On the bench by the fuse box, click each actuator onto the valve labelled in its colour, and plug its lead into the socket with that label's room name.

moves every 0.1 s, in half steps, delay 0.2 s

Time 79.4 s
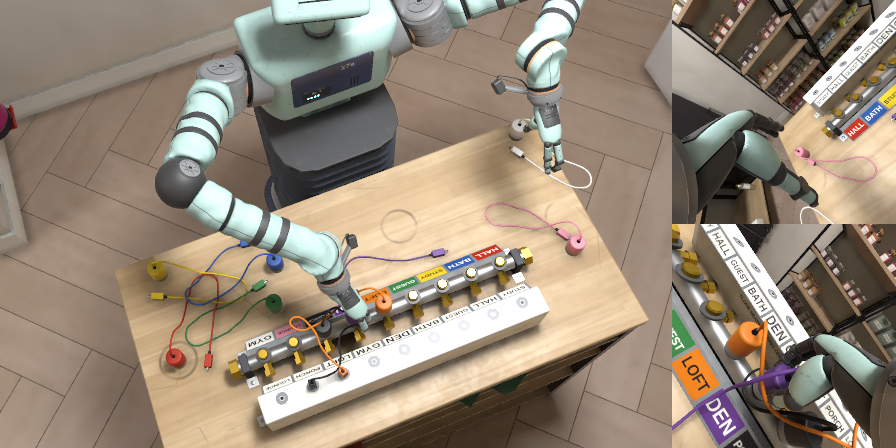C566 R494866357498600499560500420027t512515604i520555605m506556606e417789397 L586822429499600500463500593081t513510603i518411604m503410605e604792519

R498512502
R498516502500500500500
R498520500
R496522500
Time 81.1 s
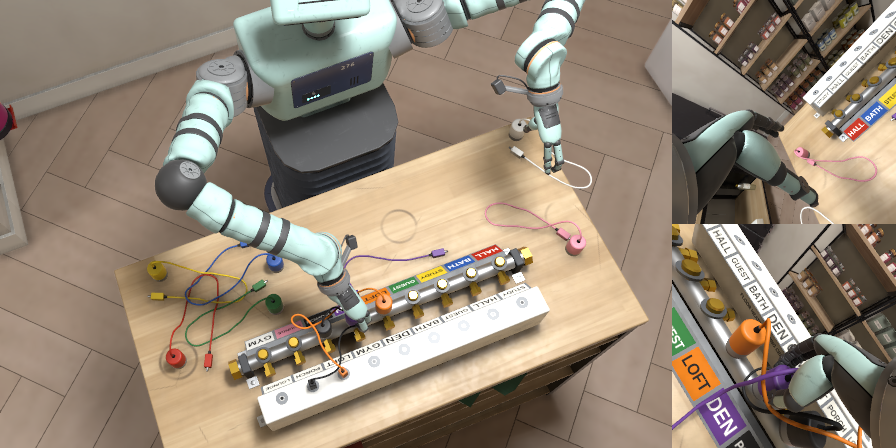C566 R494867357499600498560500420027t511515604i520554605m506556606e417789397 L586822429500600500463500593081t513510603i518411604m503410605e604792520

R498498502t502506499i500507500m499505499
Rt501493500i501516500m500515499
Rt501491500i501518500m499516500
Rt501490500i500513500m499513500
Rt500495500i499505500m499505500
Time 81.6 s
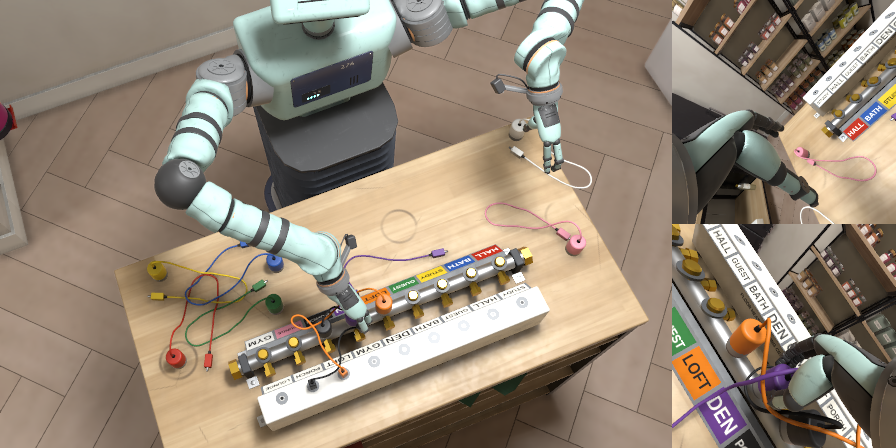C566 R494867357499600498560499420044t512510605i521567606m506568605e417789397 L586822429500600500463500593081t513510603i518411604m503410605e604792519

R498492504t500499500m500501500
R498480504
R498462504
R498448502
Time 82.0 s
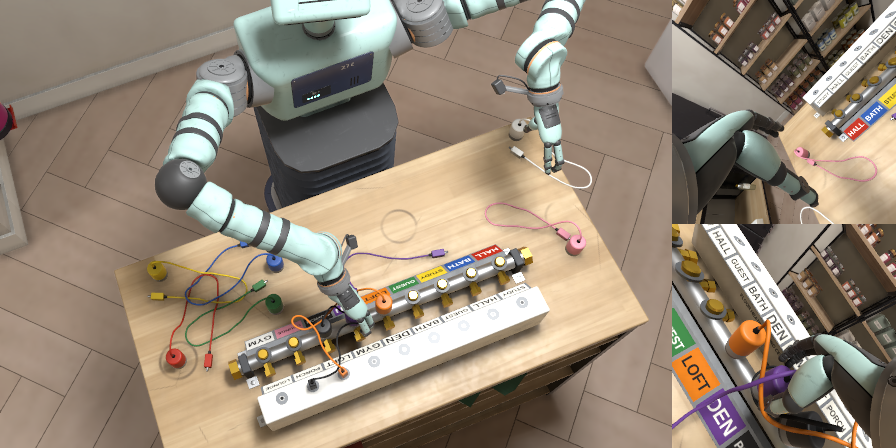C566 R494865357499600498560500420054t513506605i520573606m505573605e417788397 L586822429499600500463500593081t513510603i518411604m503410605e604792520

R498440502
R500438502
R500450502
R498466502
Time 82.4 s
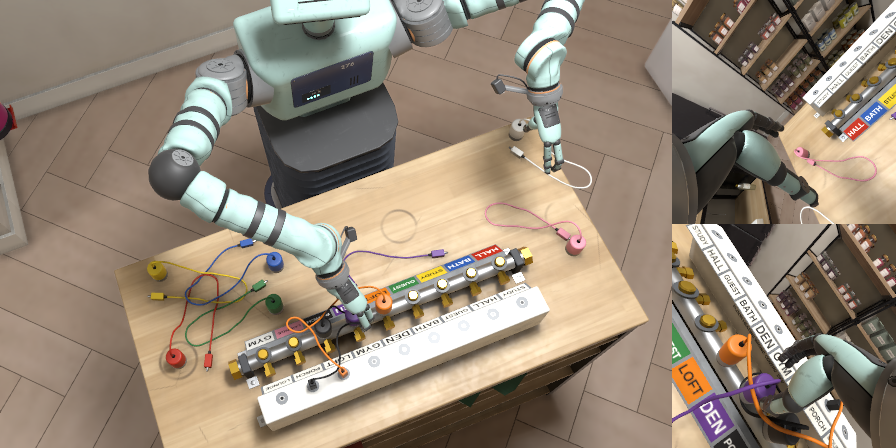C566 R494853357499600498559499420053t512506605i520572606m505573605e415783400 L586822429500600500463500593081t513510603i518411604m503410605e604792519

R498482502
hold
hold
hold
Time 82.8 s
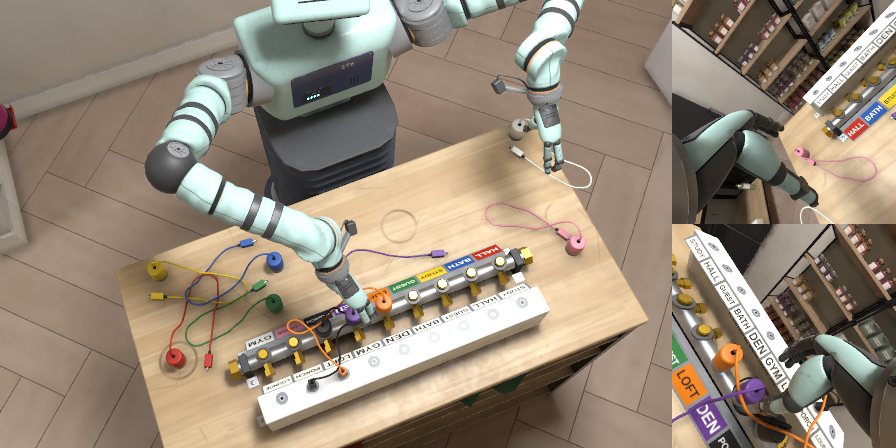C566 R494849357499600498560500420053t512506605i520572606m505573605e414781401 L586822429500600500463500593081t513510603i518411604m503410605e604792519

hold
Lm500501500
Li498500500m500513500
Li497500500m500540488
Li496500500m501546471
Li497500500m502536460
Lm502516469
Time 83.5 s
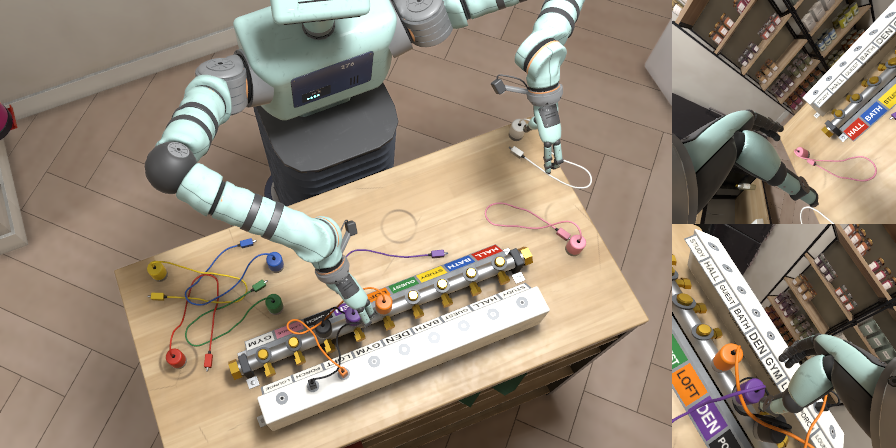C566 R494849357499600498560500420053t512506605i520572606m505573605e414781401 L586822429500600500463500593079t513510603i516411604m503427604e604792519

Li499500500
hold
Lm500500498
R485486504500502500500 L486500496t500495501i500505501
